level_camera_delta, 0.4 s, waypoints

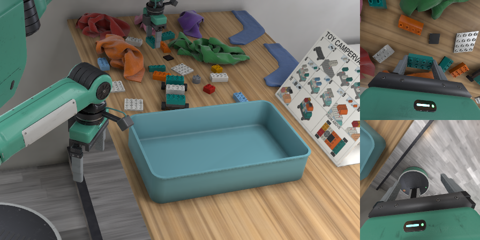R -129 798 949, 0 100 0, -28 0 -96, 110. L -9 955 1889, 2 100 0, 49 -1 -87, 63. Base. Camera 1025, 6 57 82, 99 -10 0

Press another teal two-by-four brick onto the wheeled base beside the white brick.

R501500500500500500500 L542487379505444496490 B500500500
